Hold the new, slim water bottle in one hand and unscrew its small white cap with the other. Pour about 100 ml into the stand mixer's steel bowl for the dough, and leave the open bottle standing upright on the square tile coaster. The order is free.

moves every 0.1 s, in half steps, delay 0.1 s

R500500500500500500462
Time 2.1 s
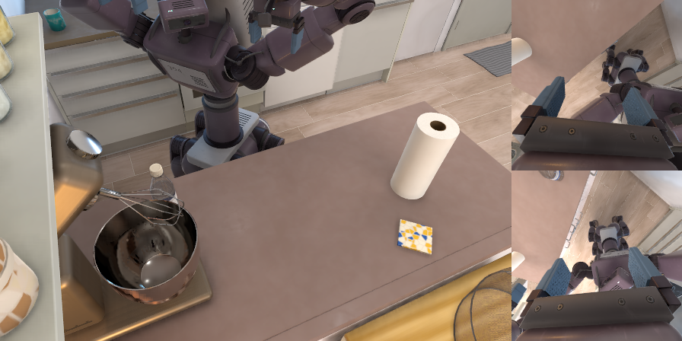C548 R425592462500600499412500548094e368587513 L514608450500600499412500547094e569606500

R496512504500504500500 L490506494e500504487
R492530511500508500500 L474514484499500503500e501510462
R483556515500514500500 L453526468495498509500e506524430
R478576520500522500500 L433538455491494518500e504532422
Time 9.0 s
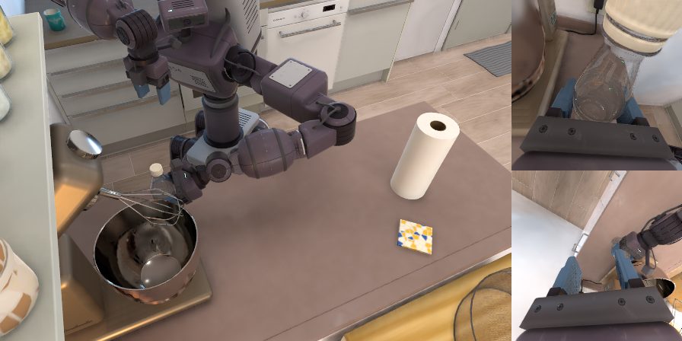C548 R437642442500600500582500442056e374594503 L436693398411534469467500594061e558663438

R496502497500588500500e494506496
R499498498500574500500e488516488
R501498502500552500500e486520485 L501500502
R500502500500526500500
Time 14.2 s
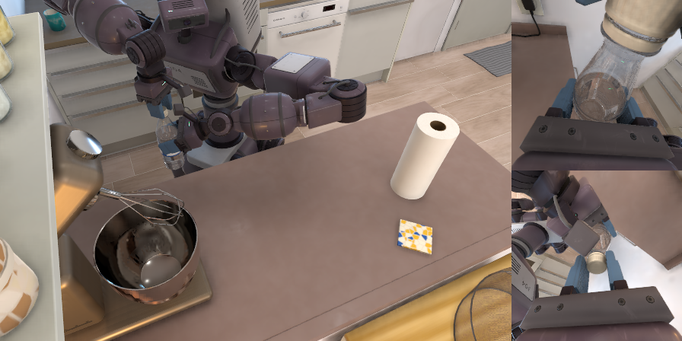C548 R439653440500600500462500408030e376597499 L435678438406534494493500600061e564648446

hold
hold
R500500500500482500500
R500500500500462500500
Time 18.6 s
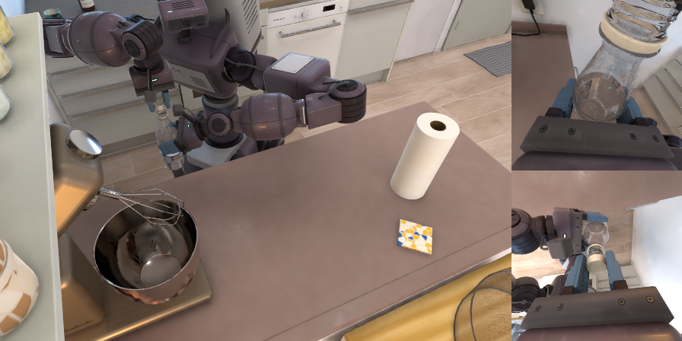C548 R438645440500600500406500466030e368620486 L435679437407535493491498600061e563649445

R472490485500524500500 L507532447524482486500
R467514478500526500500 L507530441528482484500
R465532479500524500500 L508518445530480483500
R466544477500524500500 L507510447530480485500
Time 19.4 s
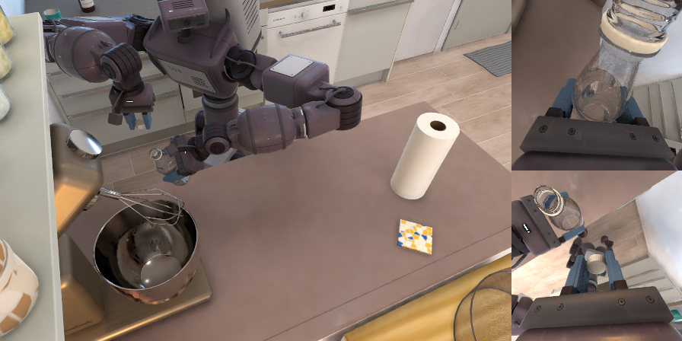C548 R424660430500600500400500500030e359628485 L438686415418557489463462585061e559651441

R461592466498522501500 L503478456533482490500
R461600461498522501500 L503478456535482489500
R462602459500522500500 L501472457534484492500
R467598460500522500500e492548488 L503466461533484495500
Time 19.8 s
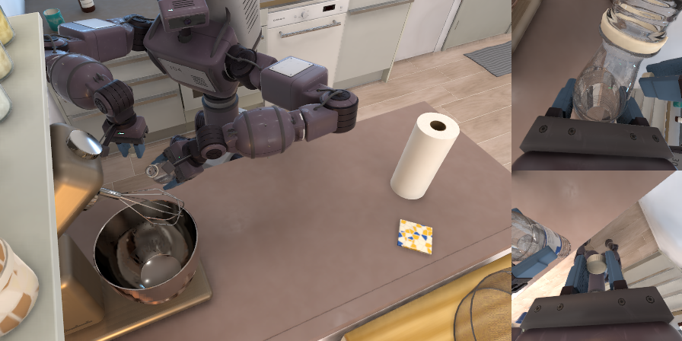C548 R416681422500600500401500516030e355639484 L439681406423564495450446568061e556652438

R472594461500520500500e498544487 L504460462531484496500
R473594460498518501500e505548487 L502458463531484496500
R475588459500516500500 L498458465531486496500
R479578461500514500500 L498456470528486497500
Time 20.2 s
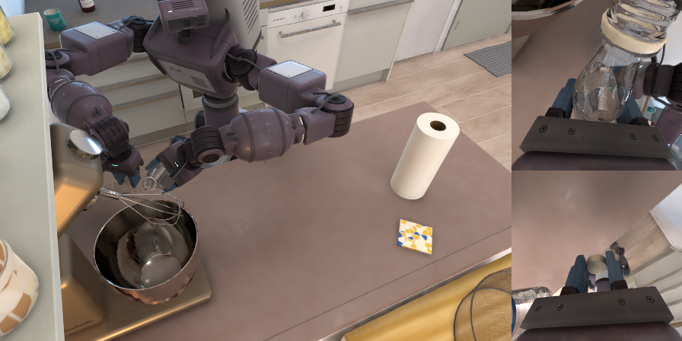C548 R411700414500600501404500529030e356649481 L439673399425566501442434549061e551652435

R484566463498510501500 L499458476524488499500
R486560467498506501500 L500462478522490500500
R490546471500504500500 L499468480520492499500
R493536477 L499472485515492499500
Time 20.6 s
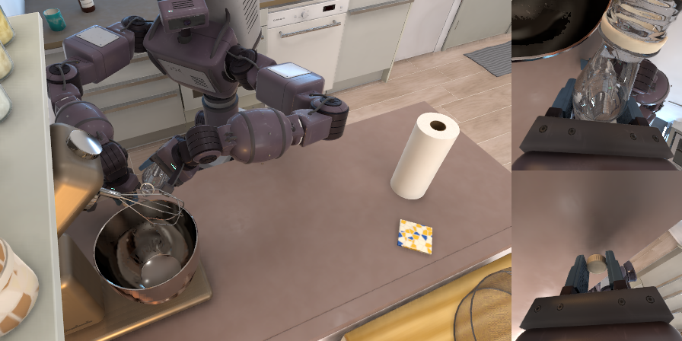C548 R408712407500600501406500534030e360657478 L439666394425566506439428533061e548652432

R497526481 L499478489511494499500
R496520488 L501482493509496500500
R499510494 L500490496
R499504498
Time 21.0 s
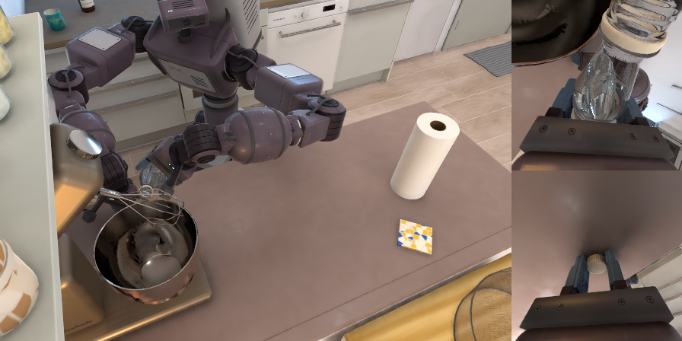C548 R407717404500600501406500534030e362660477 L439663392425566508438426526061e546652431

hold
hold
hold
hold
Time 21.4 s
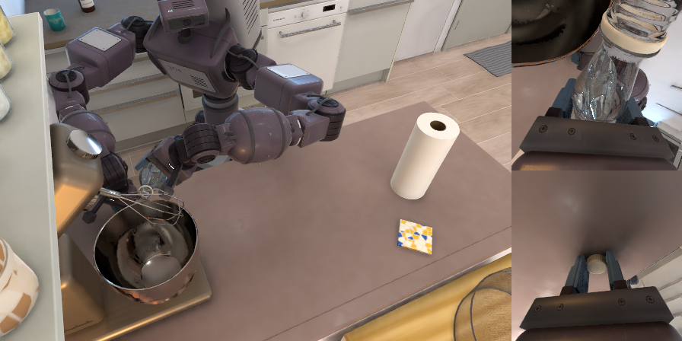C548 R407717404500600501406500534030e362660477 L439663392425566508438426526061e546652431

hold
hold
hold
hold
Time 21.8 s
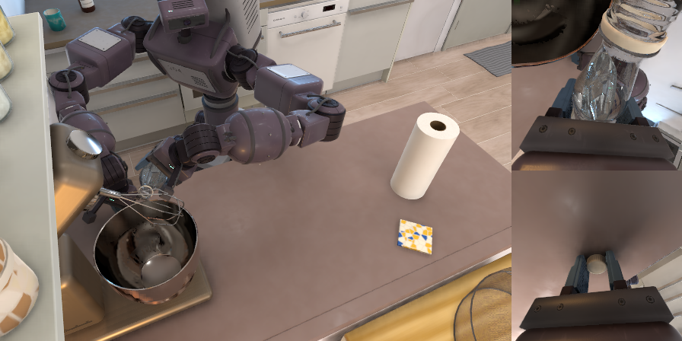C548 R407716404500600501406500534030e362659477 L439663392425566508438426527061e546652431

hold
hold
hold
hold
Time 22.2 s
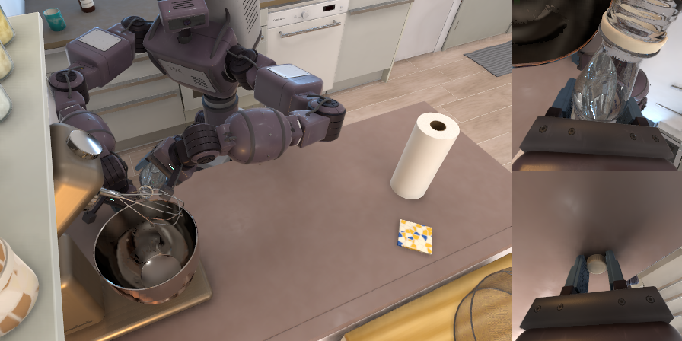C548 R407717404500600501406500534030e362660477 L439663392425566508438426527061e546652431

R500500500500500500525 L501486506513500500500
L501474511527500500500
L500468509531500500500
L500472509528500502500
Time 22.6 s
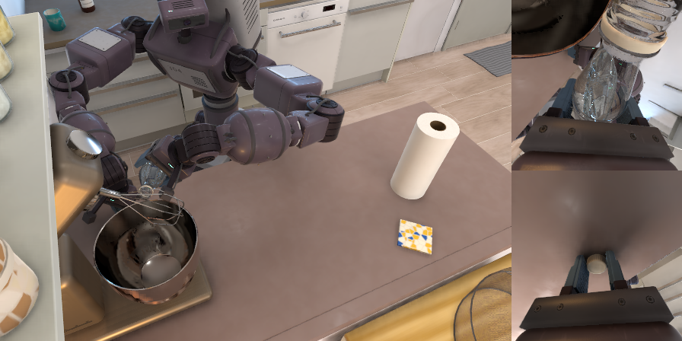C548 R407717404500600501406500534045e362660477 L439659394425564517438423516061e544652430

L501476506523500502500
L500480504521500501500
L499484503513500500500
R501496502 L501490502509500500500
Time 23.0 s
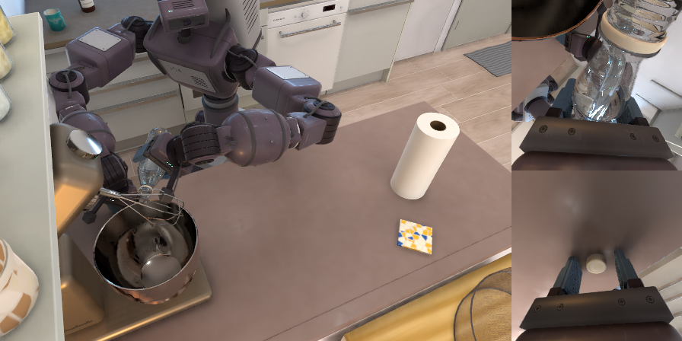C548 R407717404500600501406500534055e362660477 L439655394424560526439421505061e542652429

R501486502 L501494502e501492502
R500474500
R500462500
R500452500 L503498501502500499500
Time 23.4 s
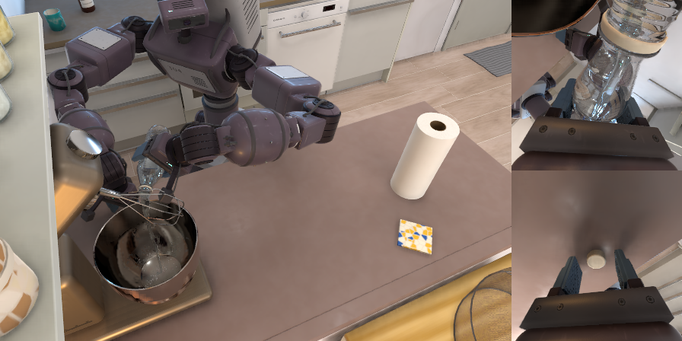C548 R407712404500600501406500534055e362657477 L439654395424559527439421504061e542651429

R499440503 L502498499
R497432504
R494430505
R494432505 L501496502503500501500
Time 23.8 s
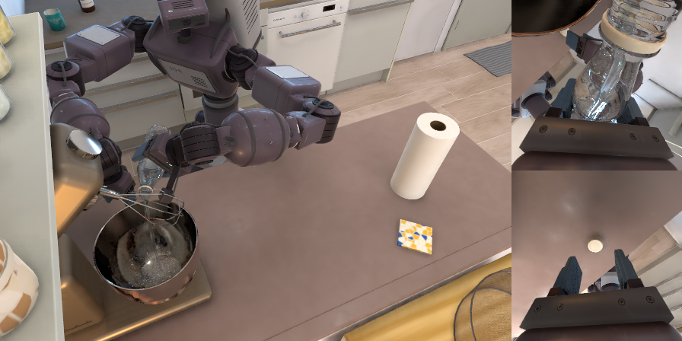C548 R406699404500600500406500534055e361650478 L439654395424559527439421503061e542651429

R492444506
R490456507
R487472509
R488482508
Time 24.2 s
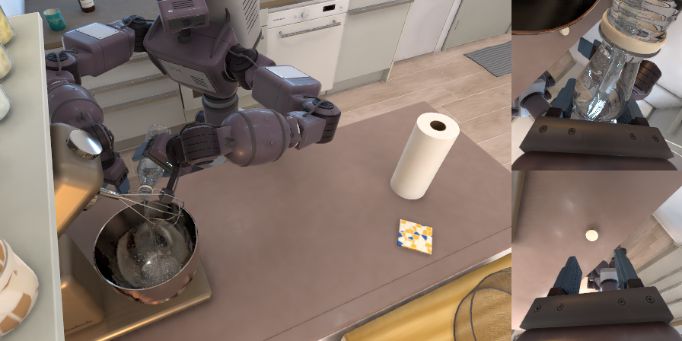C548 R404690406500600500406500534055e360645480 L439654395424559528439421502061e542651429

R494492505 L500496500
L500496500502500499500
hold
hold
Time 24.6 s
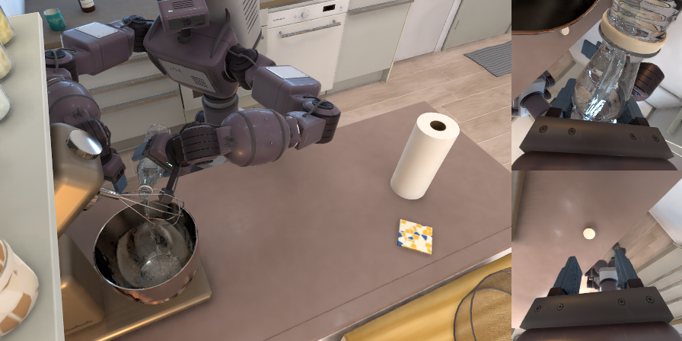C548 R404689406500600501406500534055e359645480 L439654395424559528439421502061e542651429

hold
L501496502503500501500
hold
hold
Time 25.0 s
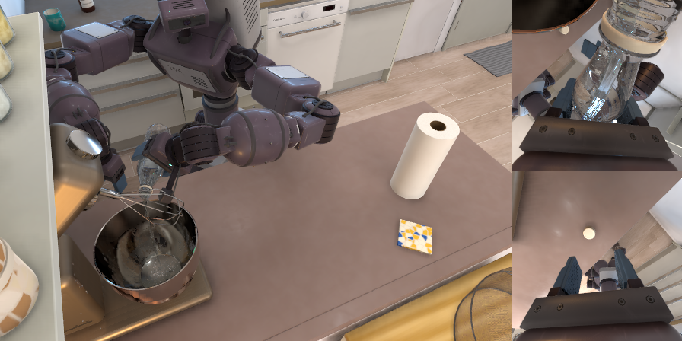C548 R403689406500600501406499534055e359645480 L439654395424559528439421501061e542651429

hold
L502500499
L501510497489500501500
L500520496478500500500
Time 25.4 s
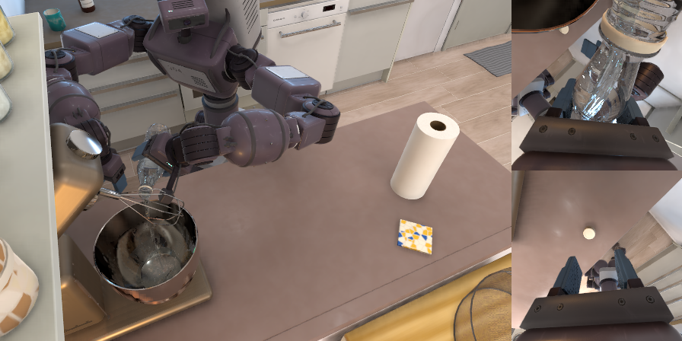C548 R403689406500600501406499534055e359645480 L439655394424559527439421503061e542652429

L500526496470500499500
L502526495469500500500
L503526492470500499500
L502524490473500500500
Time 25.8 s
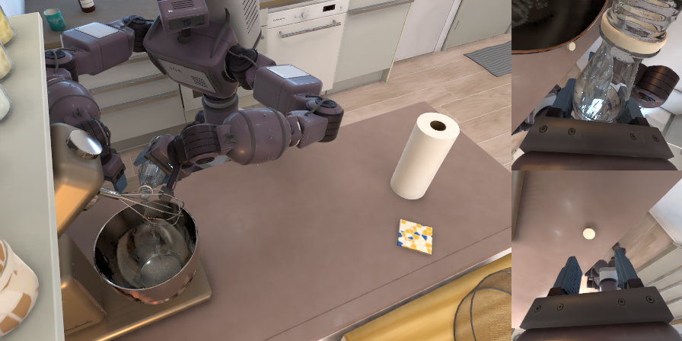C548 R404689406500600501406499534055e359645480 L439661393425564513438424520061e545652430

L501514493482500500500
hold
hold
hold
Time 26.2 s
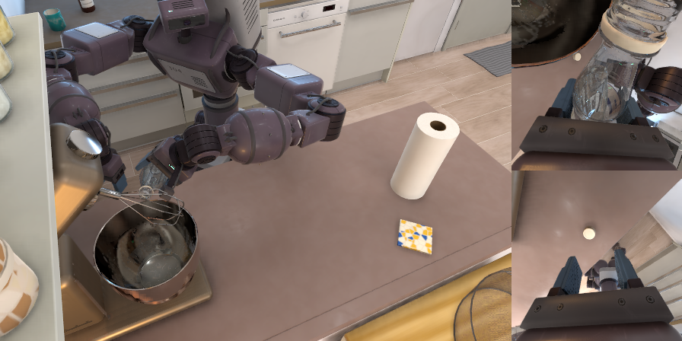C548 R404689406500600501406499534055e359645480 L439663392425566508438426526061e546652431

hold
hold
hold
L498502501497494499500
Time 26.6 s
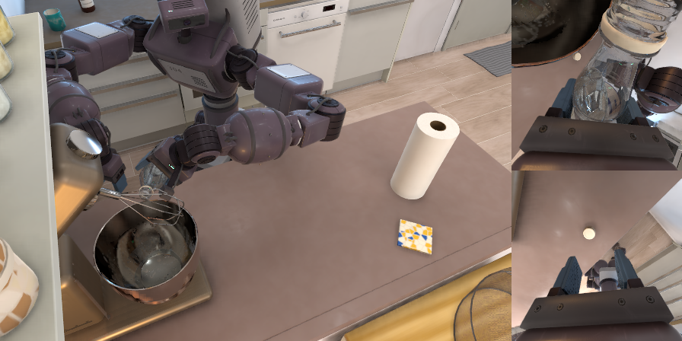C548 R404689406500600501406499534055e359645480 L439663392425566508438426526061e546652431

L494504501493486499500
L496506502487478497500
L503506501483472497500
L513506500481468498500
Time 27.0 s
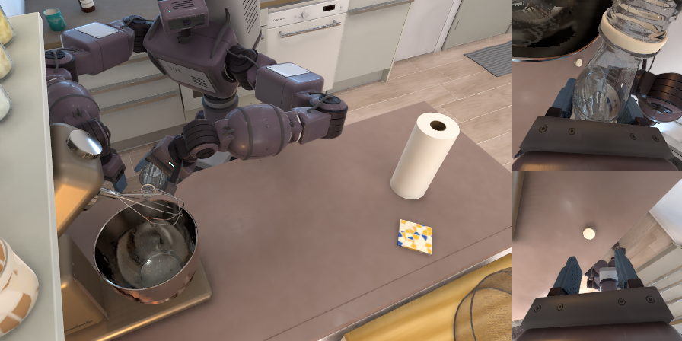C548 R403689406500600501406499534055e359645480 L439664392426567492433429523061e549649433

L524508499480468496500
L537508497481466494500
L545508496483466493500
L555506495482466491500
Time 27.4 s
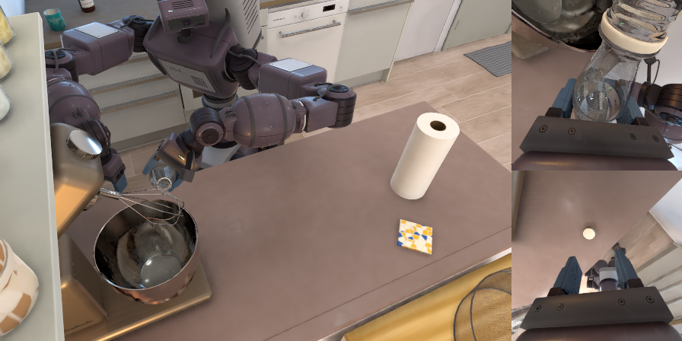C548 R403689406500600501406499534055e359645480 L445666391434566465426435516061e555645439

L565508492482466491500
L574508492483466488500
L582508491485466487500
L590506489485466487500
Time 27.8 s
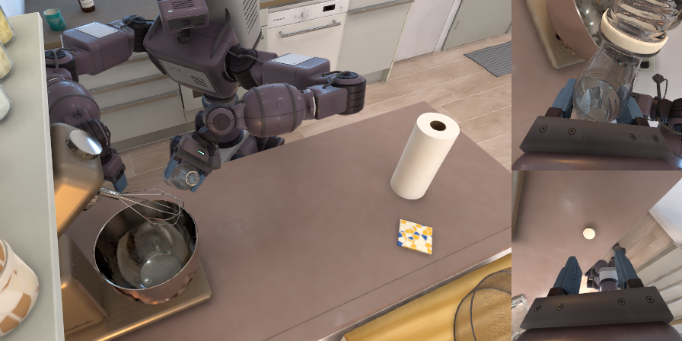C548 R403689406500600501406500534055e359645480 L460668390451565442418443505061e563641448

L598506490485464487500
L605506491487464487500
L608506489488464484500
L615506488489466483500
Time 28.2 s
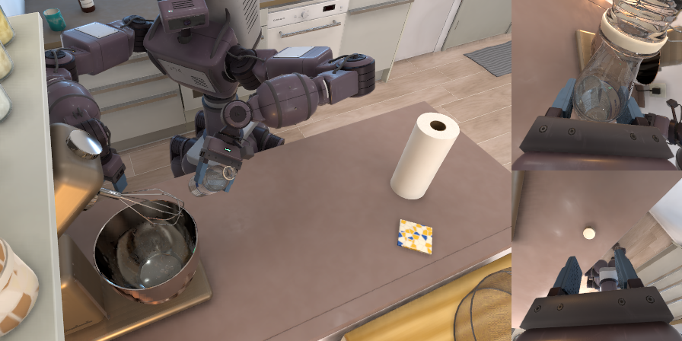C548 R403689406500600501406499534055e359645480 L481669388474562426413451489061e570634460

L619506488489466483500e526474561
L622508489492466484500e525478559
L619506488492466484500
L621506487494466483500
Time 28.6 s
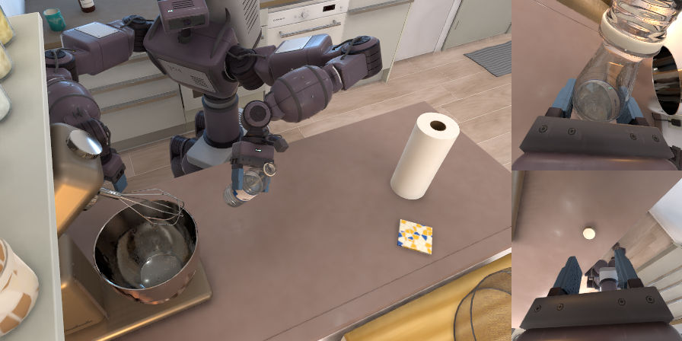C548 R403689406500600501406499534055e359645480 L506671386500558419413461472061e575629472

L622508489494468483500
R498500501 L622508489496468482500
L620508490496468484500e505486533
L620508490498466483500
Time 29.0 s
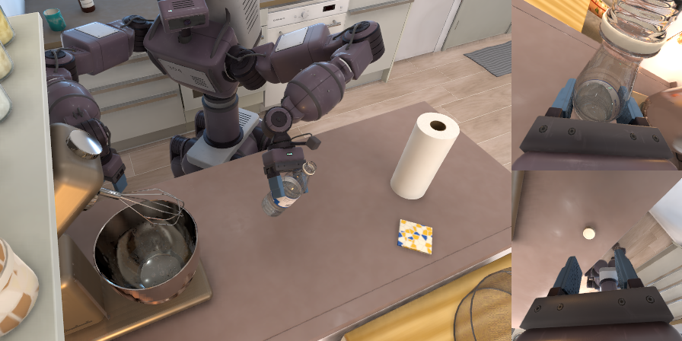C548 R403689406500600501406499534055e359645480 L531672384526554420417470453061e577624480

L621508492498466483500
L621508492498468483500
L619508493500468482500
L619512493503466483500e498500496
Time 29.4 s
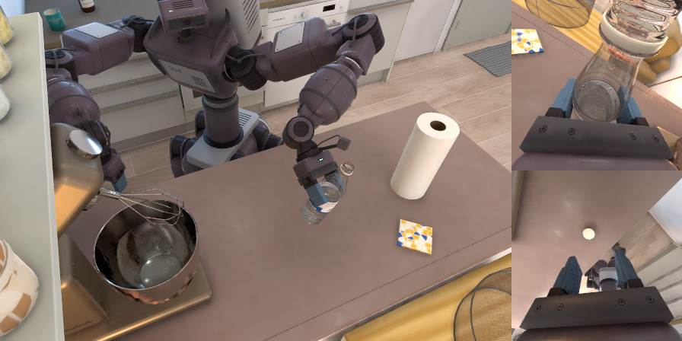C548 R403689407500600500406499534055e358645480 L556674382550548428427479435061e576622483

L618514491503466483500e499506489
L616514492503464483500e498508483
L615514494505464482500e497508475
L611514494505464484500e496514469
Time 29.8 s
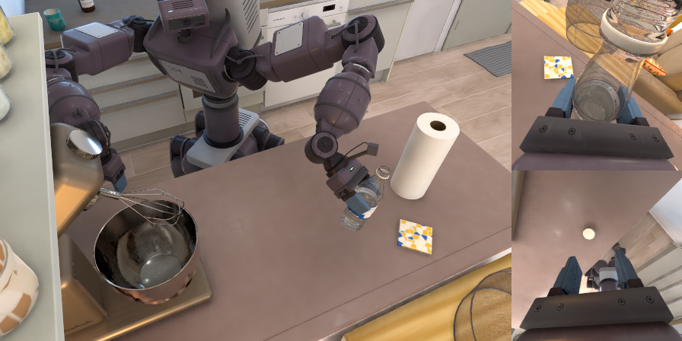C548 R403689406500600500406500534055e358645481 L580677381572542444443489418061e576623480

L605518495506464486500
L591520495507466488500
L581518496507468488500
L570516497506472490500
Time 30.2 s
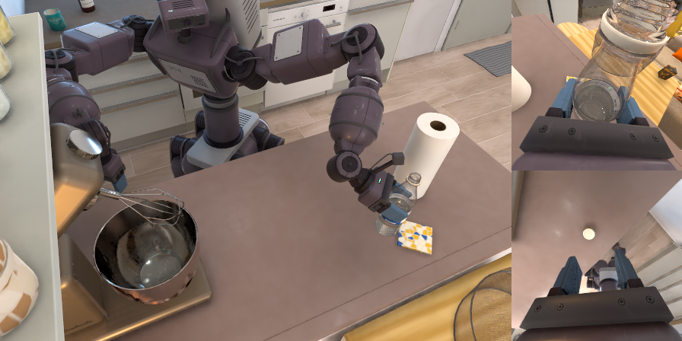C548 R403689406500600501406499534055e358645480 L600680381587536466464497407061e575627473

L564518498505478493500
L555524495503488496500
L551526495
L540528496
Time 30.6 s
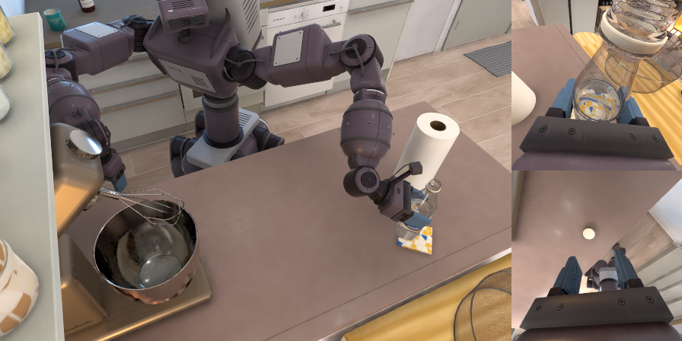C548 R403689406500600501406499534055e358645481 L612685380591534476474500403061e574630468

L530526497
L517526498
L509520500
L501514502
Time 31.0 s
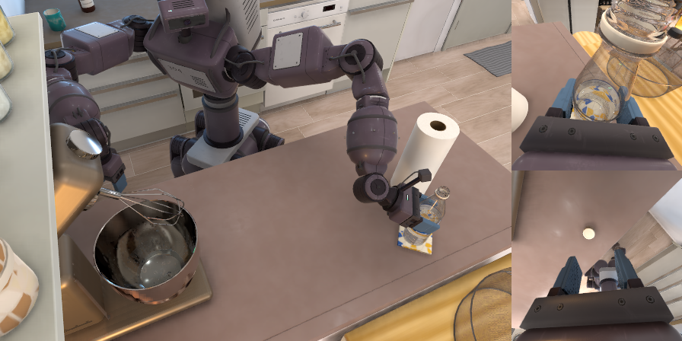C548 R403689407500600500406500534055e359645481 L617688379591533475474500404061e573632466

R502500499
hold
hold
hold
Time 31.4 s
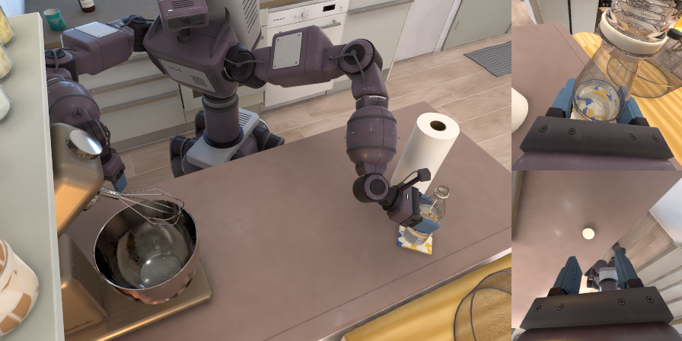C548 R403689407500600501406500534055e359645480 L617688380591533475474500404061e573632466

hold
hold
hold
hold
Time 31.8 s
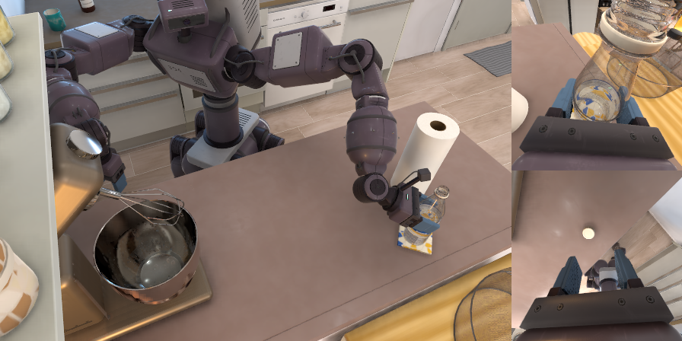C548 R403689407500600501406500534055e359645480 L617688380591533475474500404061e573632466

hold
hold
hold
hold
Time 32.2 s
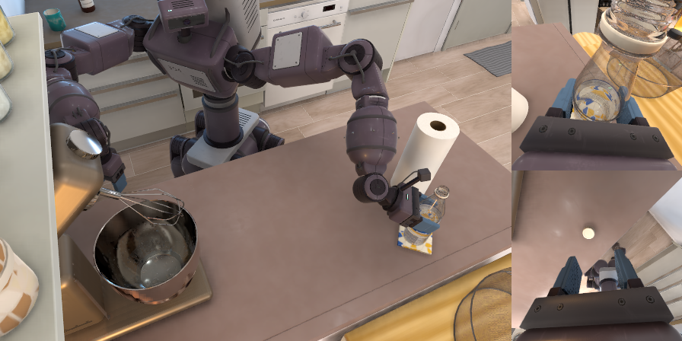C548 R403689407500600501406500534055e359645480 L617688380591533475474500404061e573632466

hold
hold
hold
hold
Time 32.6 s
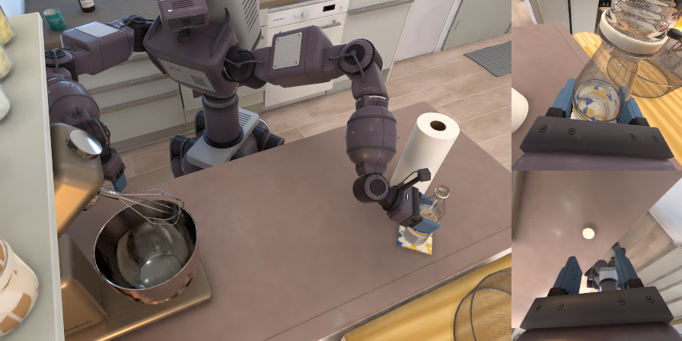C548 R403689407500600501406500534055e359645480 L617688380591533475474500404061e573632466

hold
hold
hold
hold
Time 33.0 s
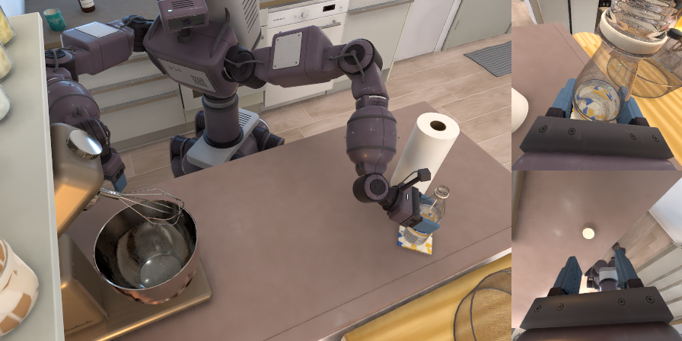C548 R403689407500600500406500534055e359645480 L617688380591533475474500404061e573632466

hold
hold
hold
hold
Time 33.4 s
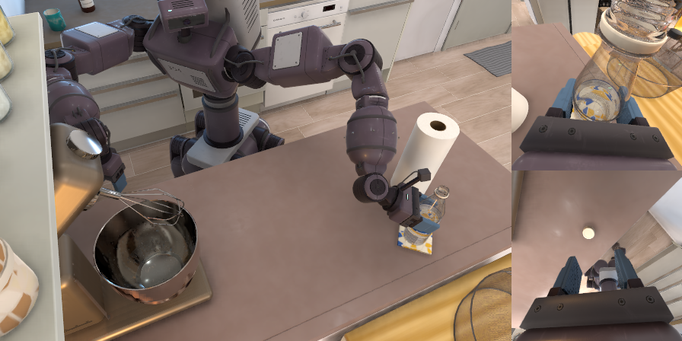C548 R403688407500600500406500534055e359645480 L617688380591533475474500404061e573632466

hold
L499514498502500504531
hold
hold
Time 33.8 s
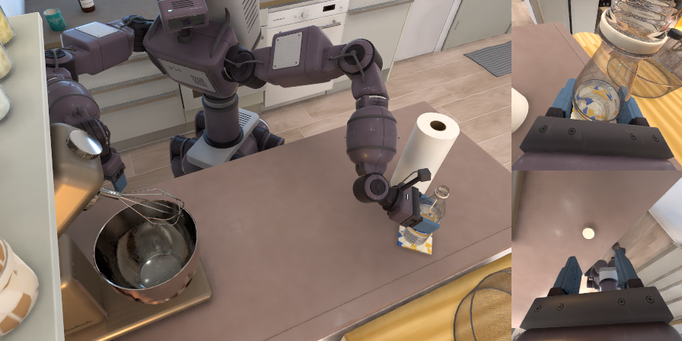C548 R403688407500600500406500534055e359645480 L617688380591533475474500403061e573632466

hold
hold
hold
hold
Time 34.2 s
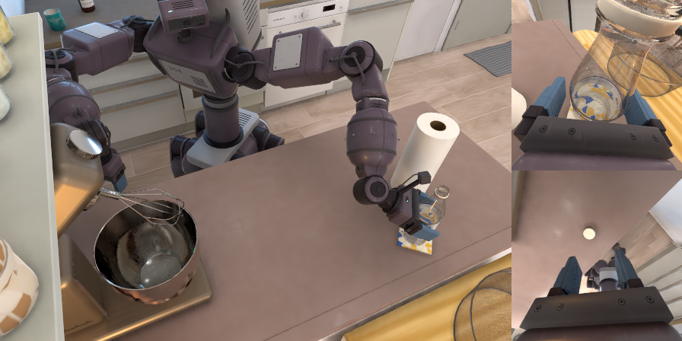C548 R403688407500600500406499534055e359645480 L617690379591534475474500404092e573632466

L500504500
L492502502
L477494507
L455486513
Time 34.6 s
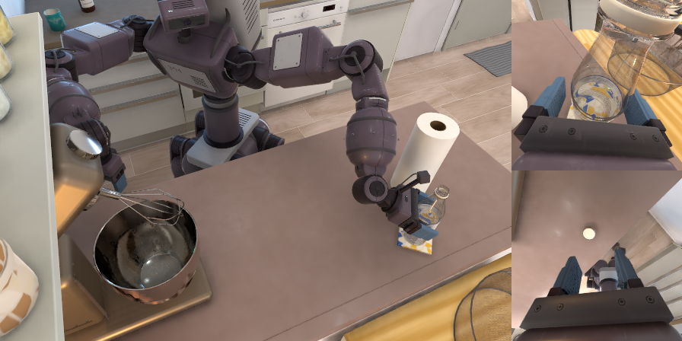C548 R403688406500600501406499534055e359645480 L615690380591534475474500404092e573632466

L436478518
L421472521e505490520
L415466522
L424466522
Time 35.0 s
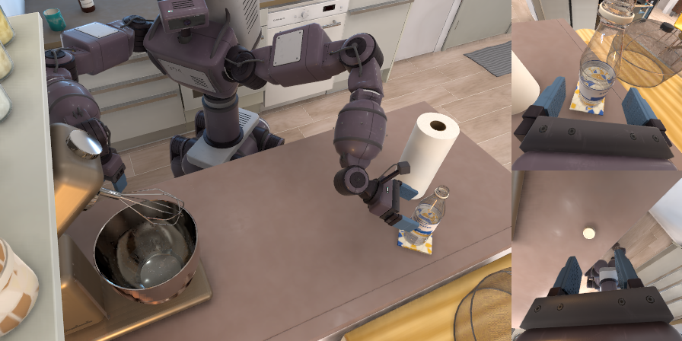C548 R403689406500600501406499534055e358645480 L600685384590535475474500404092e574629470

L444472517
L467480510
L486492503
hold
